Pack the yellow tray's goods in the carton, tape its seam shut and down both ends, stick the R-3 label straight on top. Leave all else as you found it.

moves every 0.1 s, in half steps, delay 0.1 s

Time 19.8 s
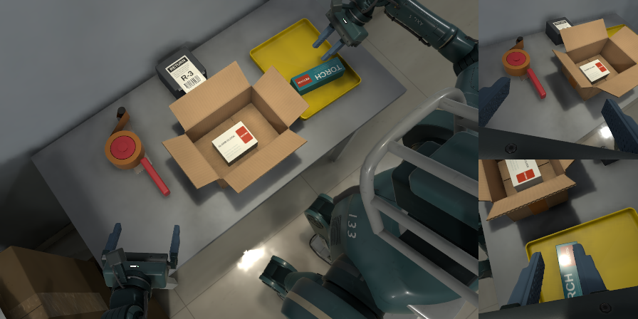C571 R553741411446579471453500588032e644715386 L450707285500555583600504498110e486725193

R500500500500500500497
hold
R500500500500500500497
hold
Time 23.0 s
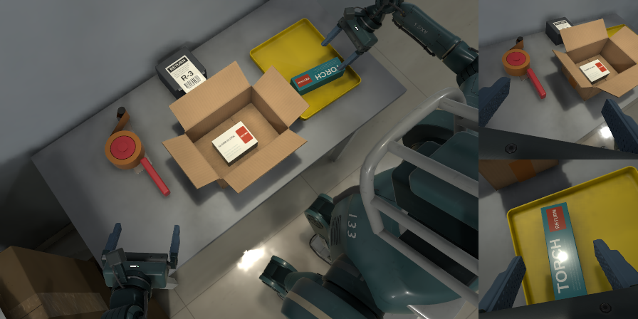C571 R567760420445579472454500589082e647720380 L450707285500555583600504498110e486725193

R498504498500500500497
R491534495500500500496
R483568492
R477582489500498500497
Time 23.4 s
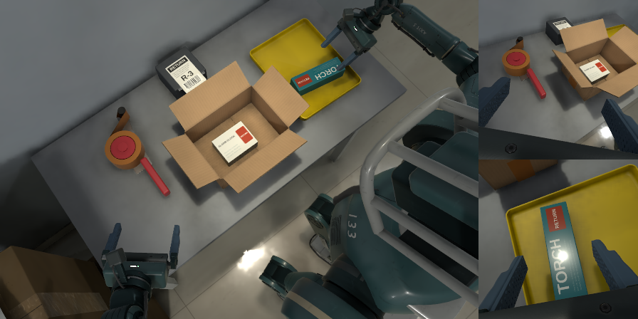C571 R565767418445579471454501589078e646723379 L450707285500555583600504498110e486725193

R477576489e474540487
R481564490502500500497
R483550492
R483540494500500500497
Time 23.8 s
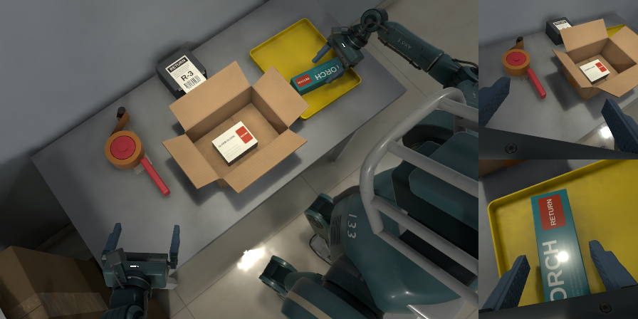C571 R560781416446579472454500589072e641730377 L450707285500555583600504498110e486725193

R485534492500500500500
R491522495500500500497
R498508498
R500500500500500500497
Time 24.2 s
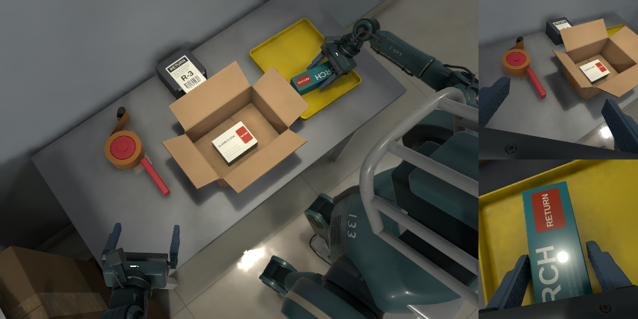C571 R558786415446579471453500589066e639732377 L450707285500555583600504498110e486725193

hold
R500500500500500500497
hold
R500500500500500500497
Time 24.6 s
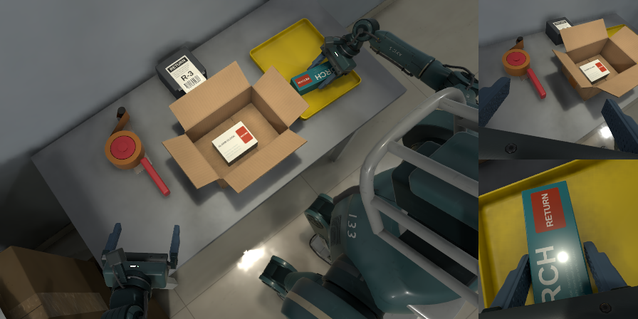C571 R558786415446579471453500588060e639732377 L450707285500555583600504498110e486725193

hold
R500500500500500500497
hold
R500500500500500500497
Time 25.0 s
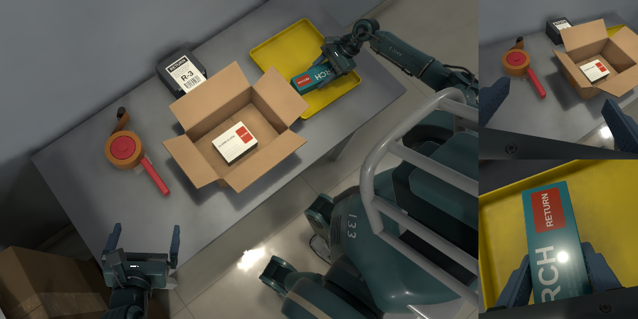C571 R558786415446579471453500588054e639732377 L450707285500555583600504498110e486725193

hold
hold
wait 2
R500452500
R500404500
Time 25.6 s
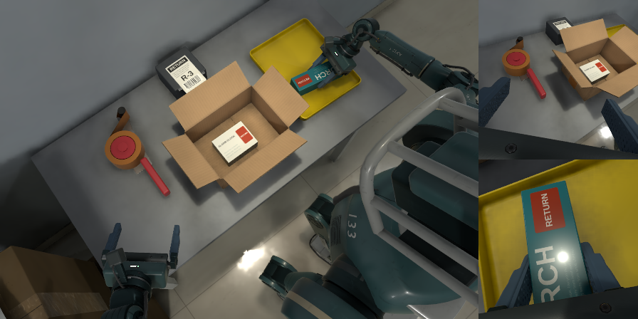C571 R558785415446579471453501588052e640731377 L450707285500555583600504498110e486725193

R500378500e526458517
R500380498
R498384498500500500497
R494388497500500502496
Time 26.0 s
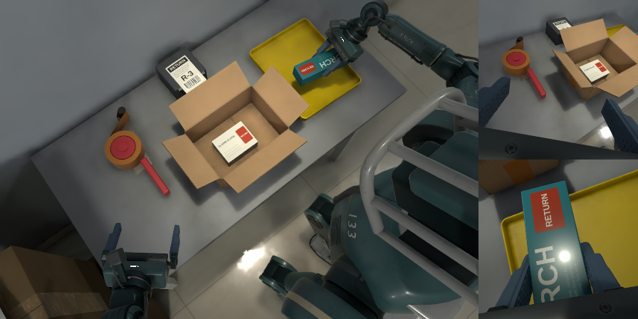C571 R558761415446579472454500589052e644722382 L450707285500555583600504498110e486725193

R484402486498498502508
R475418477
R460438464500496500500
R446456454500496500500
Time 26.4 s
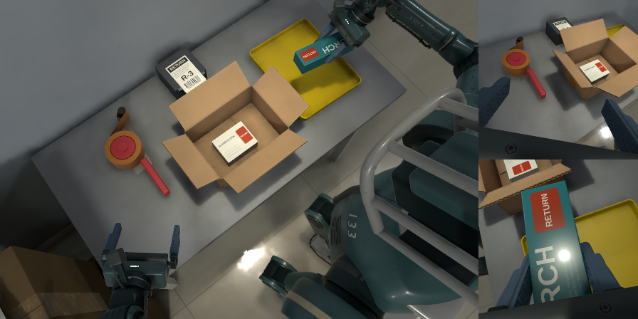C571 R554742412446579471453500588052e643715386 L450707285500555583600504498110e486725193

R431476441500494500500e460512517
R422490432498494502500e445526514
R415498425498494502500e435532513
R413500423500494502500e429534510
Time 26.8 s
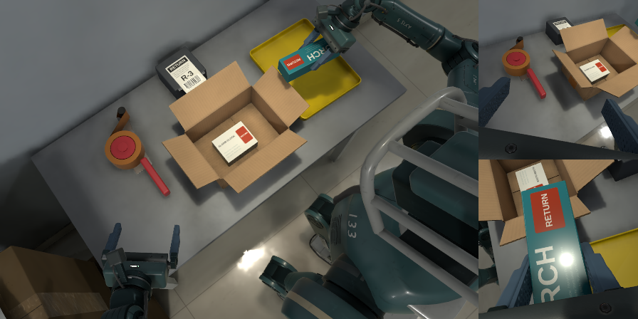C571 R540738399447579469449500586052e633719390 L450707285500555583600504498110e486725193

R413500423500492502500e418536507
R413502423500492500500
R413502423500492500500
R413502423500494502500
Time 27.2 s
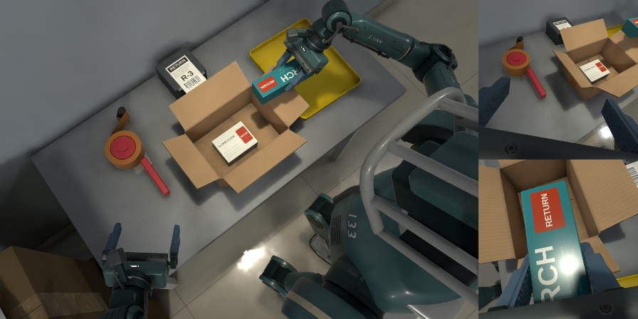C571 R521738383449579466445500583052e615726391 L450707285500555583600504498110e486725193

R413502423498494502500
R415504425498492500500
R417508429500492500500
R424518434500494502500e422520471
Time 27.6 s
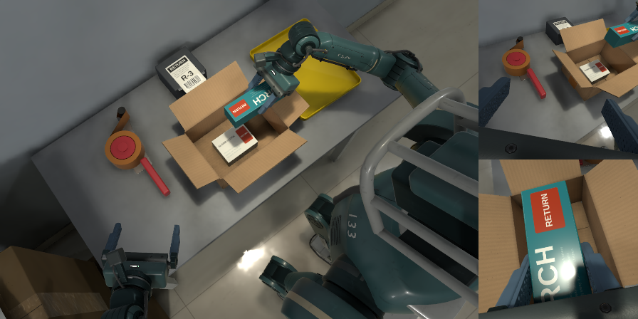C571 R503739367451579463440500580052e595730388 L450707285500555583600504498110e486725193

R448546454
R471568475
R491554493500500500500
R500522498
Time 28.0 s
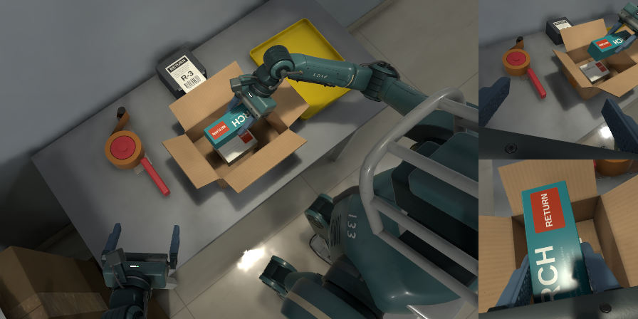C571 R493750359451579462439500579052e590735383 L450707285500555583600504498110e486725193

hold
hold
R500540502
R500580502
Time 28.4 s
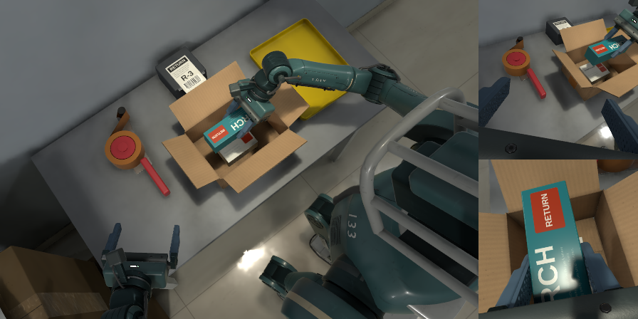C571 R493751359451579462439500579052e591735382 L450707285500555583600504498110e486725193

R502598500
R500586500
R500564500
R500542500
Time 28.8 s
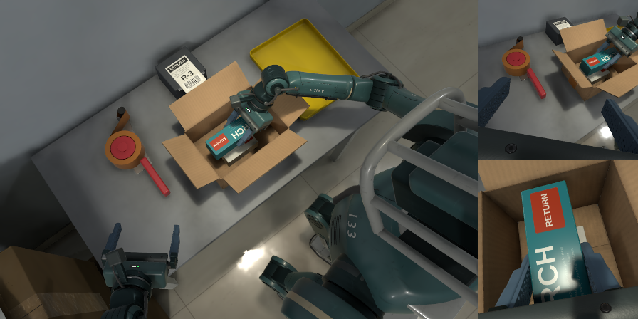C571 R493772358452579462438500579052e594740378 L450707285500555583600504498110e486725193

R500520502
R502510502500500500516
R500504500
hold
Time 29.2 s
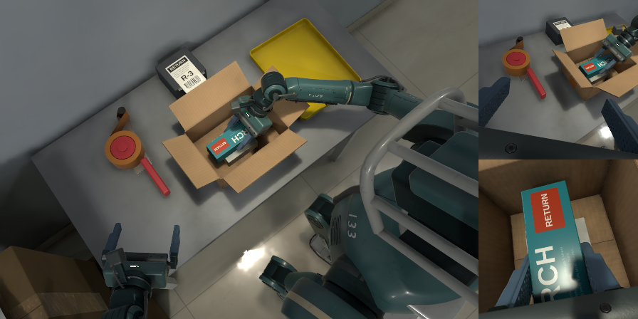C571 R493774359452579462438500579058e595741377 L450707285500555583600504498110e486725193

hold
hold
hold
R504462504e499494506 L518524532490490497500
R509422505e496484517 L536548564481482494500
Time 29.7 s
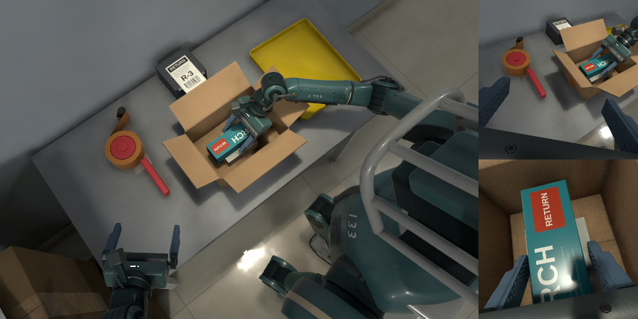C571 R493772359452579462438500579068e595741378 L451709287498557582600503500110e486725194

R509400509e493474525 L545558581477478495500
R509398507e489472527 L544556582475478495500
R515402510 L543556580475478495500
R528412517498500502460 L545558579475476493500
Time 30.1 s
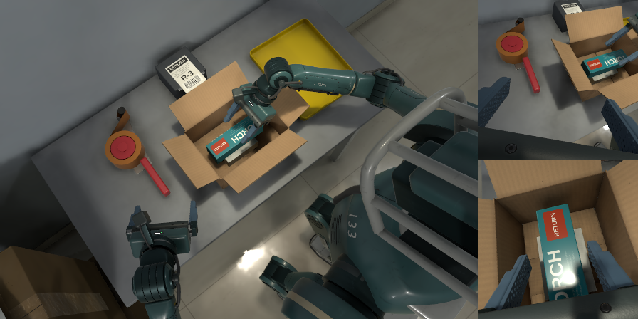C571 R495754360451579462439500579068e593735383 L459720302490569571599500514110e478724204

R546436529496502504460 L547556579477476493500e477534615
R563460541494504505460 L545556577477478495500e488532620
R578484551495506507460 L543558578477480495500e497528619
R587496557493506509460 L538560572477480495500
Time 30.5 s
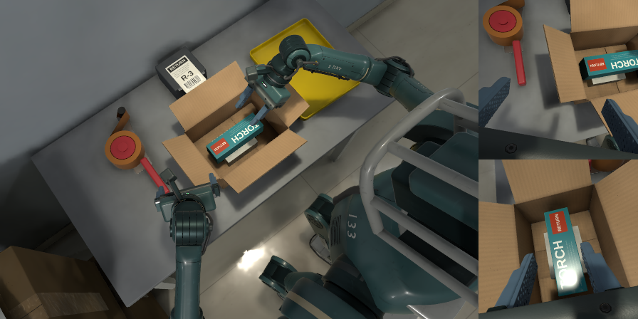C571 R506742367448576462440500580044e606731388 L468732319483581556595499530110e474731229

R591504558493508509461 L527572559483486496500
R591506560493508509500e615478489 L513580543492492499500
R593506560495506509500e611474481 L502556520498496500500
R593506560495506509500e604470476 L501522506
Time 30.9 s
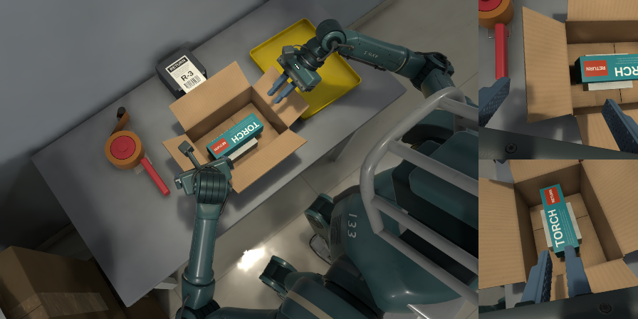C571 R525742380441571461445500583008e630727386 L473747330480587546592500539110e478735239

R592506562495508509500e593472469 L500502500500500500500
R585512557495508509500e574484463
R550534535495506507500
R513552511
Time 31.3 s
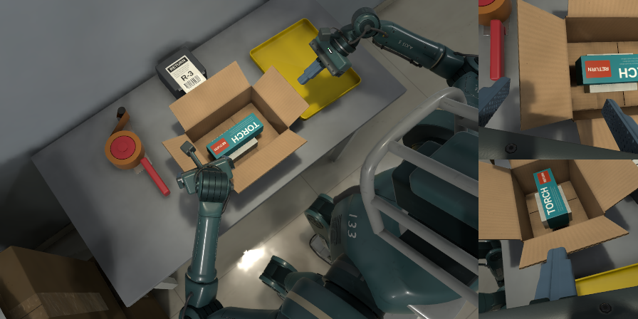C571 R544744391434565462449499586000e646723379 L473748330480587546592500539110e478735239

R496542500
hold
hold
hold
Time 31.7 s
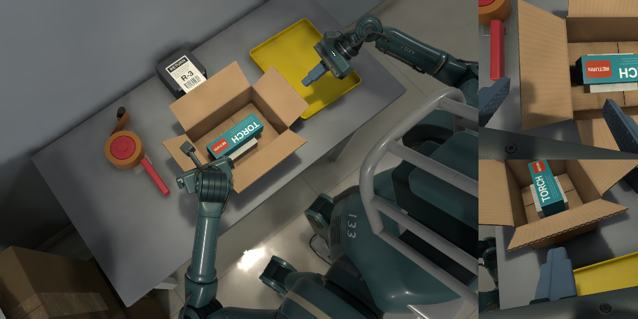C571 R544751392434564462450500586000e645726377 L473748330480587546592500539110e478735239

R479526488 L502534502
R460548480 L505564506
R457542477 L507558507
R466516482 L509522511
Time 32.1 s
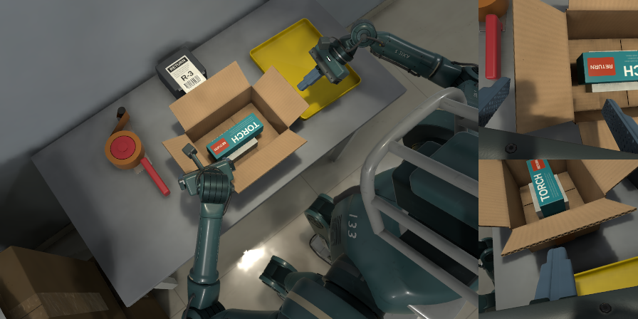C571 R538757389434564462450500586000e641730377 L474756331480587546592500539110e480738237

R476488483 L518488514
R478470484 L524466519
R473464479 L538456530
R467462472 L546458537e495486559
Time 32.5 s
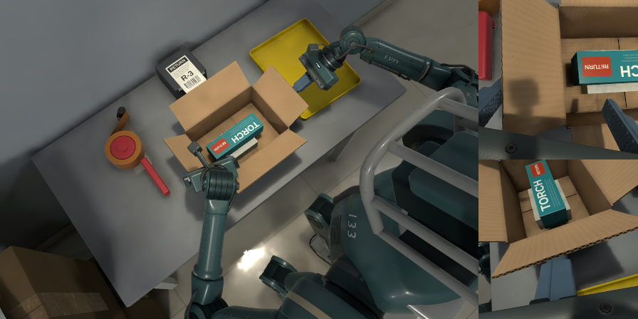C571 R533754385434565462450500587000e637730379 L478753334480587546592500540110e481737243

R456470463 L553466542e486474558
R445482458 L555480544e482466554
R440502452 L551494541e494476549
R440520452 L546506537e501486542
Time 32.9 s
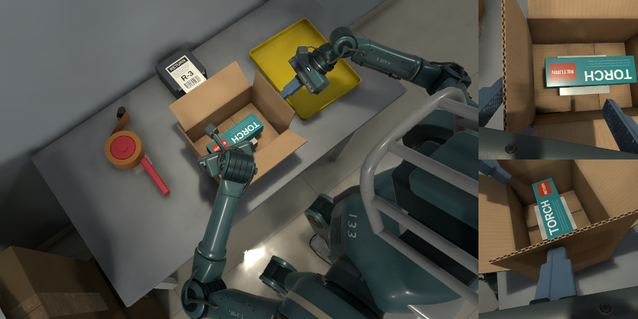C571 R523749378434565462450500587000e628733381 L489747343480587546592500540110e478732255

R449536459 L542514531e502488532
R462542470 L537522528e505494526
R476544481 L533528524e514506521
R485542488 L529534521
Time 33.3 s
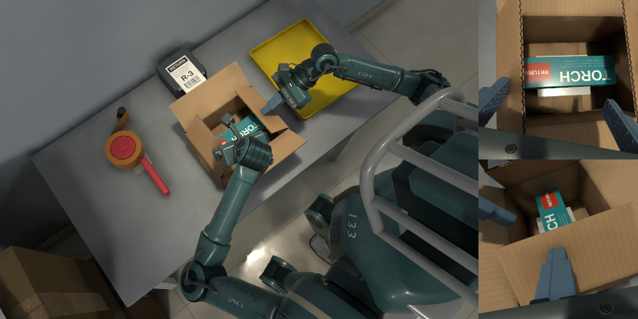C571 R514756370434565462450500587000e622739378 L496751350480587546592501540110e480731261

R491532493 L524538517
R496518496 L520540514
L515538510
R499502506 L511534507
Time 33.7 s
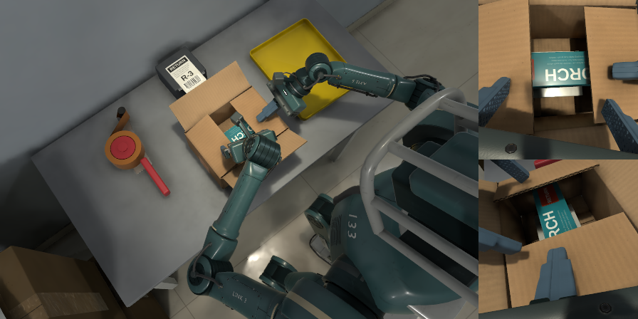C571 R512761369434564462450500587000e621740377 L500758353479587546592501540110e483734262

R489480529500496498500 L506524503
R476452553502492496500 L504516502
R461436563504488496500
R446434560506486495500
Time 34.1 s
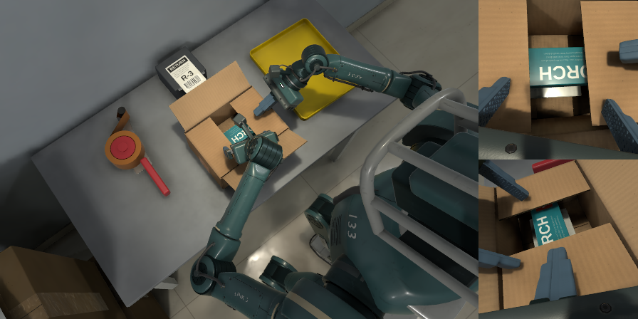C571 R508755376436566460447500585000e612736383 L501761353479586546592501540110e484735262

R436440556503486494500
R429446552503486494500
R427460551506486495500
R427474549506486497500
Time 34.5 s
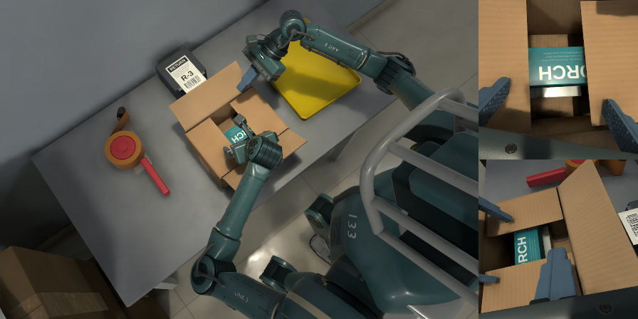C571 R495743387444569455438500578000e590727389 L501761353480586546592501540110e484735262

R429494546504490498500
R432510542502492498500
R434526536502492498500
R439534531504494500500
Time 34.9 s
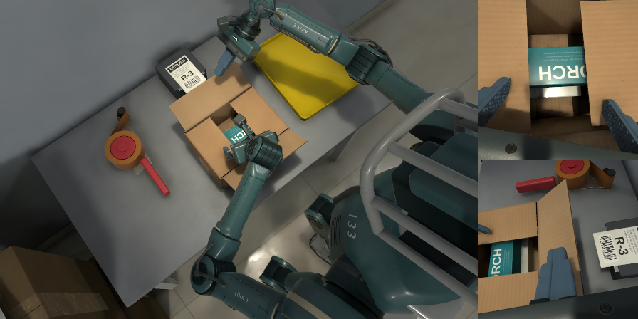C571 R480742396449571451431500572000e571716388 L501761353480586546592501540110e484735262

R460528521504496500500
R485514510502500500500
hold
hold
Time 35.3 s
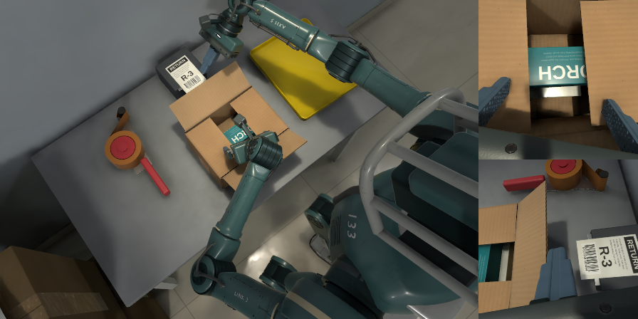C571 R473746399451572451429500570000e563711386 L501761354480586546592501540110e484735262

R500502502
hold
R500520500
R502556498
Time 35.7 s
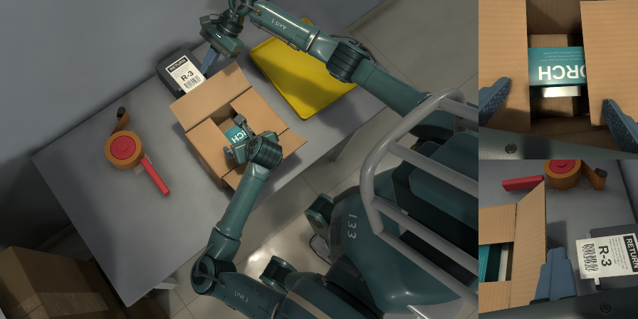C571 R473747399451572451429500571000e563712385 L501761354480586546592500540110e484735262

R504570496
R505548491
R509512487 L502506500
R518482478e531530505
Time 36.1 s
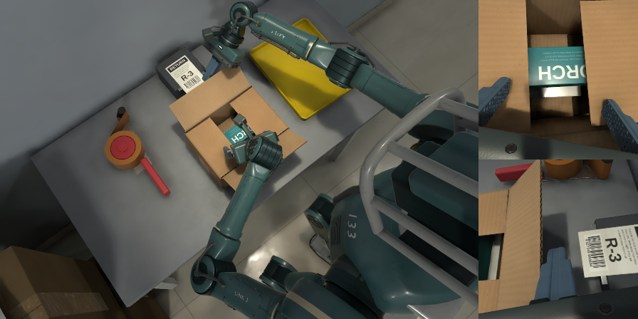C571 R474756397450572451429499571000e565716384 L501761354480586546592500540110e484735262

R528468465502498498500
R540464447502498496500
R551474436
R554492429500498496500
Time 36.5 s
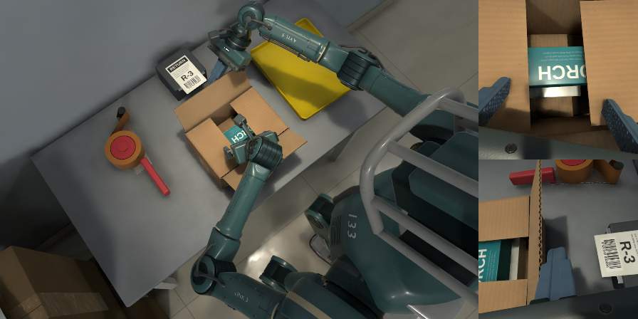C571 R481749388452573452429499571000e576723386 L501761354480586546592500539110e484735262

R549506436502498496500
R540520447
R532532460502500498500 L502502498
R525542469502500496500 L504492496502504500500
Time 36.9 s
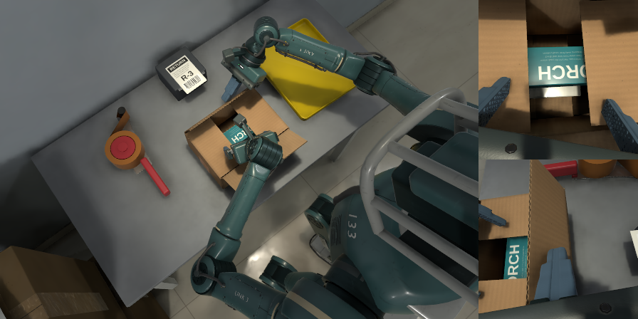C571 R490752377452575454429499571000e586730386 L502761354480586546592500539110e484735262

R517548476 L505474489504512500460
R512552485502500496500 L506446479506524501460
R507550491e506520485 L507428469510534503460
R502544498502500498500 L512432460512538501460
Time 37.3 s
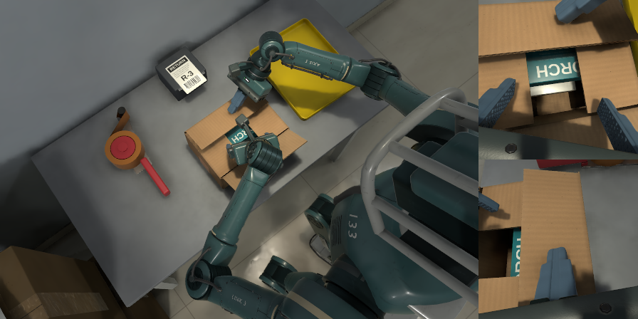C571 R493759374454576454429500571000e590733384 L503751350486584553597500525089e479732257

R500536500 L517446454512538501460
R500532502 L521456451512536501460
L523466451512536499500
R500534502501500494500 L527474451512538499500
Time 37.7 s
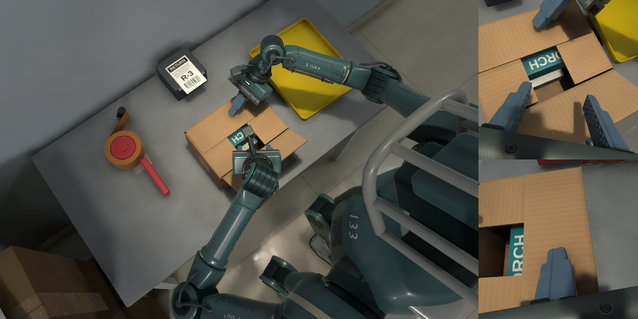C571 R493761374453575454429499570000e590734383 L508741339501578563600500498053e473728245

L531484452510538499500
L533494456508538497500
L537504457507538495500
L542508459507538495500
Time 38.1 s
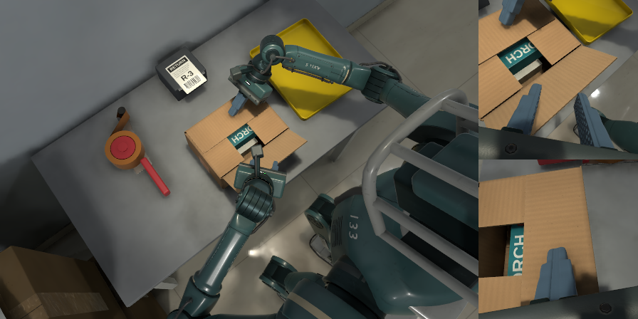C571 R493761374453575453429499570000e590734383 L516739329520573565596500470040e471727232

L540514461507538495500
L535520468507536495500
L526538485506530495500
L519568508506522495500
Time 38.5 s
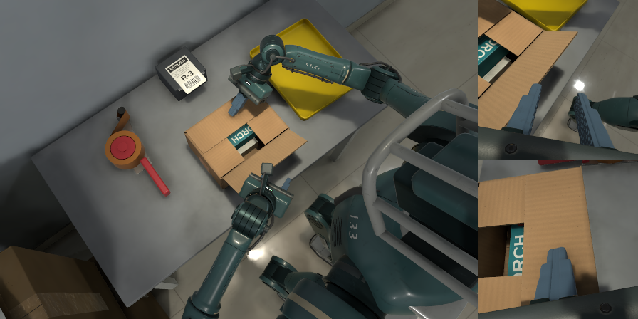C571 R493761374453575453429499570000e590734383 L523743322538569562585500448040e472726223

L513578525506514495500
L507558527
L497520528500504500500
L483484530500502500500
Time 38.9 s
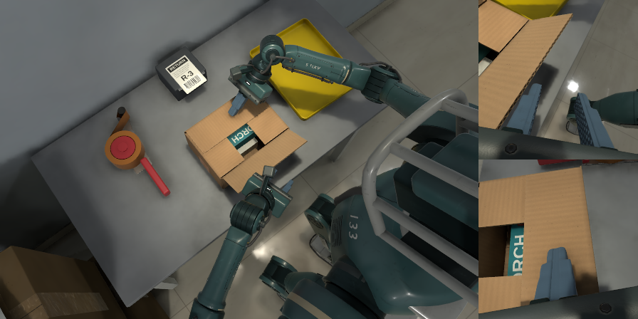C571 R493761374453575453429499570000e590734383 L525754327543567560581500442040e476731225

L470462538
L456460551
L447468564
L443486569
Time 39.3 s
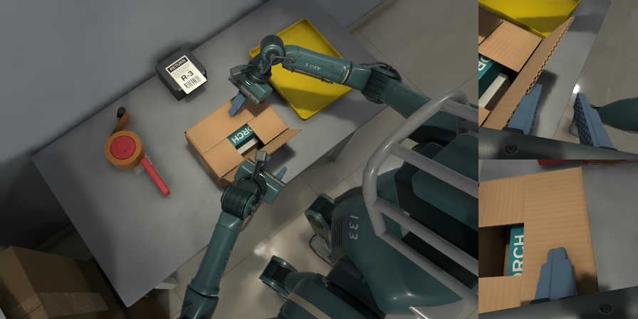C571 R493761374453575453429499570000e590734383 L519746336544566561581501441040e472728234

L443504567
L448520560
L456536551498498500500
L462548541
